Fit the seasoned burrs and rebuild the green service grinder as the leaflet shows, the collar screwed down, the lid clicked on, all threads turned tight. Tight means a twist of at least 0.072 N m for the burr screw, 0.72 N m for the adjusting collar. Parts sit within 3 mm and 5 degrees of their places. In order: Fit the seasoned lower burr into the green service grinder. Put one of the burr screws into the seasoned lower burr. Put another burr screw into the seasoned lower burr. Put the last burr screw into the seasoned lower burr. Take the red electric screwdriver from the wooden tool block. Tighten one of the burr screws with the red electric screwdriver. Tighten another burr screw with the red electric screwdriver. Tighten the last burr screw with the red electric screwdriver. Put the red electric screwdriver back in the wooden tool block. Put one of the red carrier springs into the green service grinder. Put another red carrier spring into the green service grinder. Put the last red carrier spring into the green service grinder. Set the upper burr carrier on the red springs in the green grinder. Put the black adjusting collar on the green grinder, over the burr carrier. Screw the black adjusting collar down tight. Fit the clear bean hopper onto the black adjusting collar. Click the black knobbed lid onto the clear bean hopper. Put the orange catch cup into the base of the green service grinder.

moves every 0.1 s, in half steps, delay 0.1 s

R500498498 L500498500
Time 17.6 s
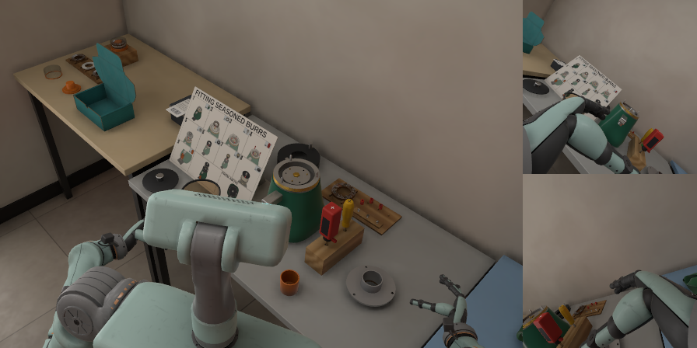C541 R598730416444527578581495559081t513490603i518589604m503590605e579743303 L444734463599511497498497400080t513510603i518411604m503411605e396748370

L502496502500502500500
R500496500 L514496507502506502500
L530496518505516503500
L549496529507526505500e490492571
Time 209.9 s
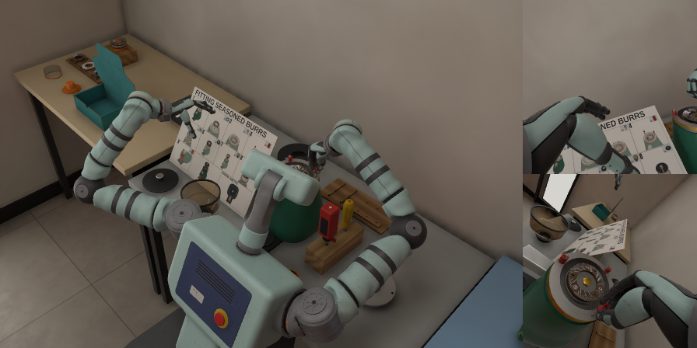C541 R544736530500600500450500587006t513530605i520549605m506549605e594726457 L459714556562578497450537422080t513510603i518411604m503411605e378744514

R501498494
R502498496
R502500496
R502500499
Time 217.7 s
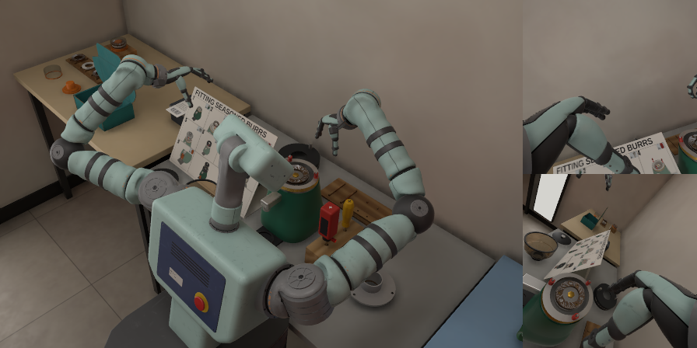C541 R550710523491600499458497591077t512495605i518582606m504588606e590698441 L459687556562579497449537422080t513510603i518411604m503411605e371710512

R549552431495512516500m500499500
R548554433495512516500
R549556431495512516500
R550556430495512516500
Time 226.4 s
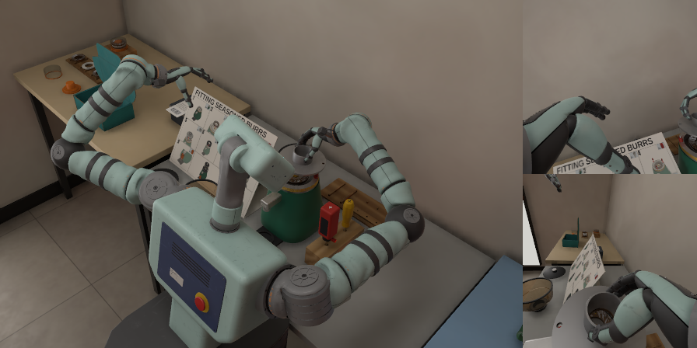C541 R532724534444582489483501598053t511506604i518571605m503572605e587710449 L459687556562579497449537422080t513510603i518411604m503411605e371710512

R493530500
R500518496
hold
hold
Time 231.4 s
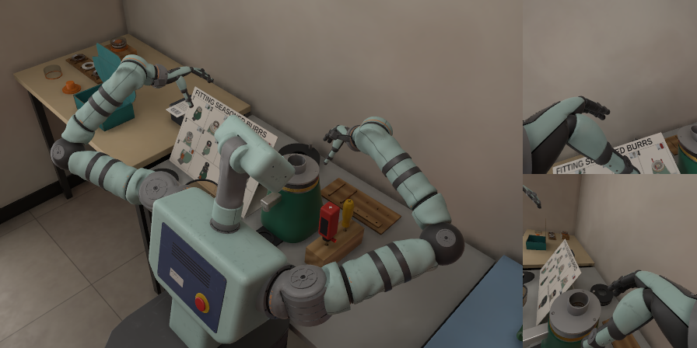C541 R551703508453587518516489598075t513495605i518583606m503584606e599695413 L459687556562579497449537422080t513510603i518411604m503411605e371710512

R558464409505522496500
R558466409505522496500
R558466409507522497500
R558466409505522499500
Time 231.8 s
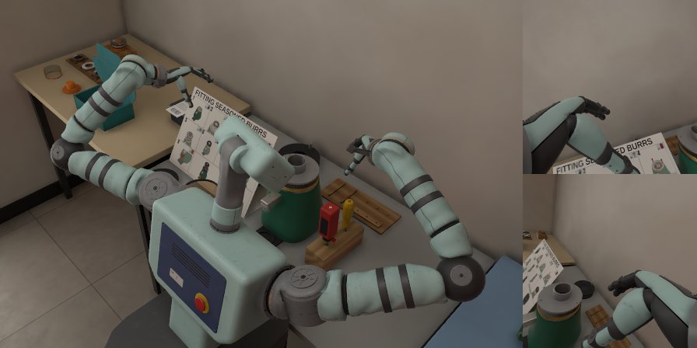C541 R562697492459587529531483594075t513495605i518583606m503584606e599693394 L459687555562579497449537422080t513510603i518411604m503411605e371710512

R557466410504522498500
R557464410505520496500
R558464411507520497500
R558464411507522497500
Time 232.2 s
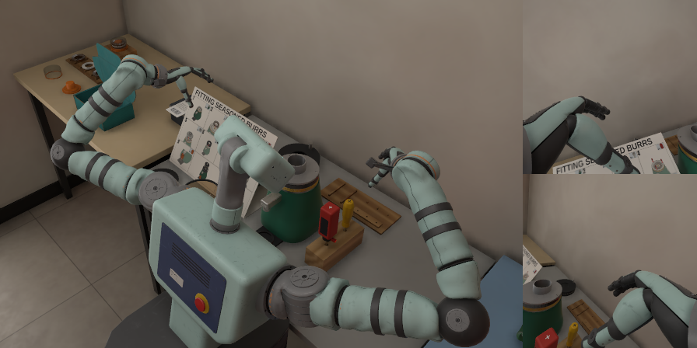C541 R575690473466586540546478586075t513495605i518583606m503584606e591691370 L459687555562579497449537422080t513510603i518411604m503411605e371710512

R558464411504522498500
R557464410504522498500
R556464412507522497500
R557464413507522497500e443502451
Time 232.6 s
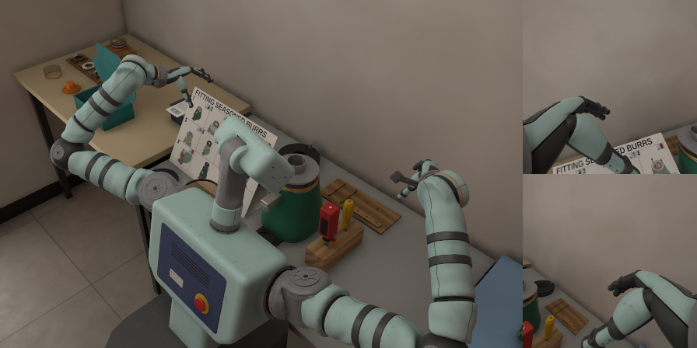C541 R588682454475584549559473576075t513495605i518583606m503584606e576690351 L459687555562579497449537422080t513510603i518411604m503411605e371710512

R557464413507524497500e453506462
R554464415507524497500e458506470
R549466422505524496500
R544470431505522496500
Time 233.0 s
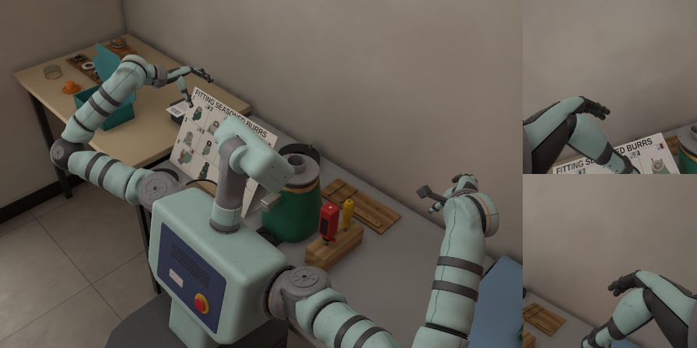C541 R601675435486581557571468563075t513495605i518583606m503584606e564690342 L459687555562579497449537422080t513510603i518411604m503411605e371710513

R535474446507522497500
R523482462507520497500
R510488480504512498500
R502494492
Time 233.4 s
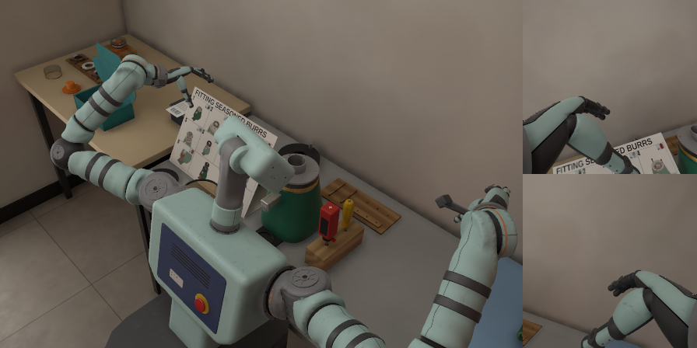C541 R610670423498578562579464549075t513495605i518583606m503584606e558691339 L459687555562579497449537422080t513510603i518411604m503411605e371710513

hold
hold
hold
hold
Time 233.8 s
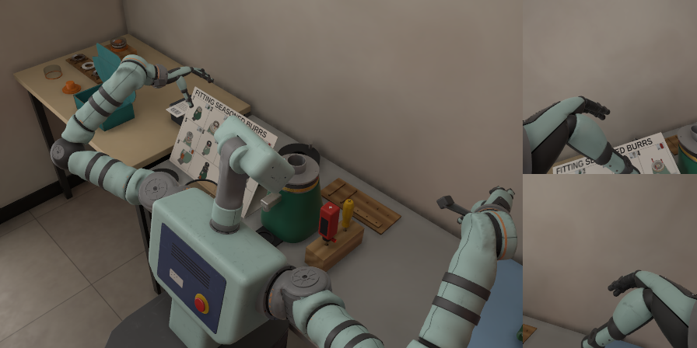C541 R610669423499578562580463548075t513495605i518583606m503584606e558691338 L459687555562579497449537422080t513510603i518411604m503411605e371710513

R496498500
R495498501
hold
hold
hold
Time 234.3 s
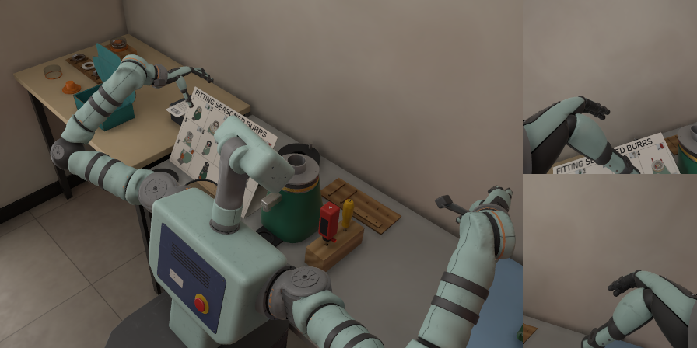C541 R610669423499578562580463548075t513495605i518583606m503584606e558691338 L459687555562579497449537422080t513510603i518411604m503411605e371710513

R498492496e489486498 L498492496
R496482495e473462495 L496482495e503498511
R496476495e468450495 L495476497e505498519
R498482499e478458498 L497484501e506498520
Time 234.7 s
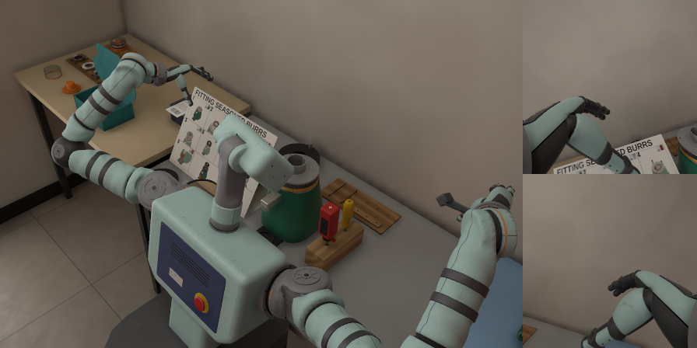C541 R610667422499578562580463548075t513495605i518583606m503584606e555687338 L459684555562578497449537422080t513510603i518411604m503411605e371710514

R501494503e490478501 L502496501e507504516
hold
R501500498
hold
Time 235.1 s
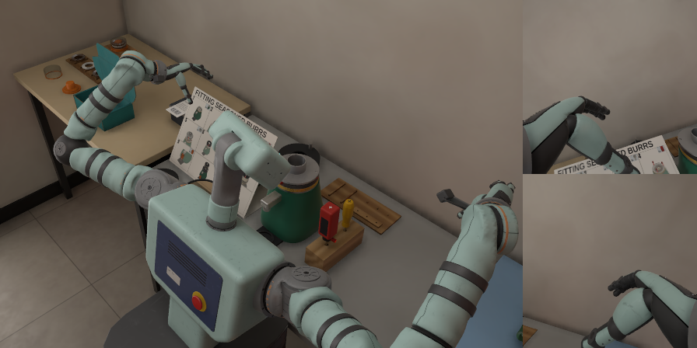C541 R610666423499578562580463548075t513495605i518583606m503584606e552681338 L459684555562579497449537422080t513510603i518411604m503411605e372710517

hold
R497496498 L497496498 B499502498
B497507491
B494516480
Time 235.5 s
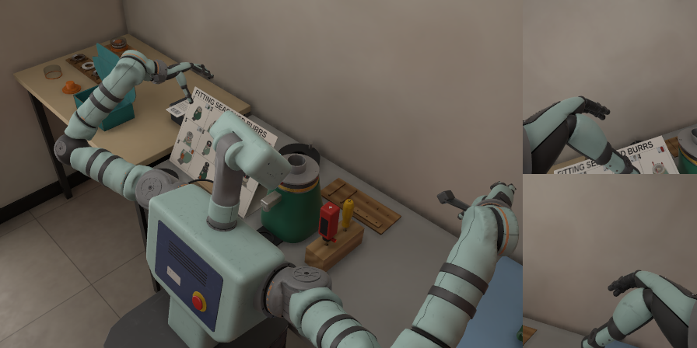C541 R610666422499578562580463547075t513495605i518583606m503584606e551681337 L459684555562579497449537422080t513510603i518411604m503411605e372710517

B490525468
B487533458
B484541449
B482548440
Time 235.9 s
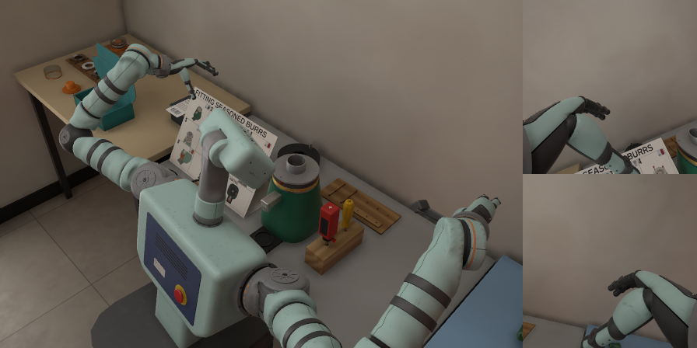C541 R593666411507578562586463536075t513495605i518583606m503584606e524681334 L462683562561579489439537430080t513510603i518411604m503411605e370710536

B481553434
B480557429
B479560425
B479562423
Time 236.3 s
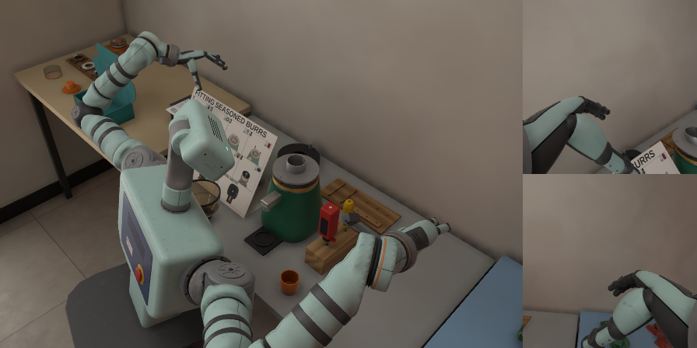C541 R564666397520578559591463517075t513495605i518583606m503584606e480681337 L468683573557579476426537444080t513510603i518411604m503411605e373710567

B479562423
B479561424
B479558428
B480554433
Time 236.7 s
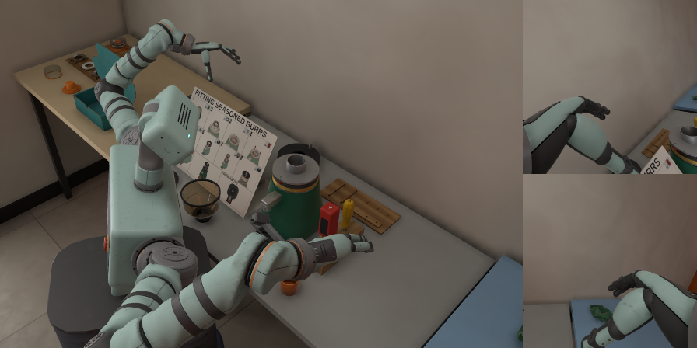C541 R534666391532578553593463498075t513495605i518583606m503584606e445681347 L476684583551579465416537461080t513510603i518411604m503411605e381710592

B483548439
B485542447
B487535456
B490527466
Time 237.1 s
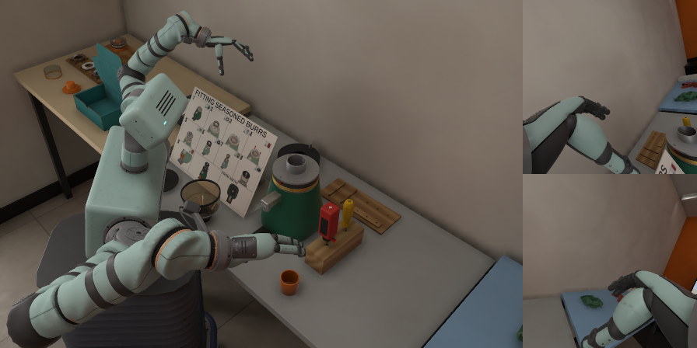C541 R507666390541578547591463482075t513495605i518583606m503584606e410681364 L484684590544578456410537476080t513510603i518411604m503411605e393710617

B493518478
B496509489
hold
hold
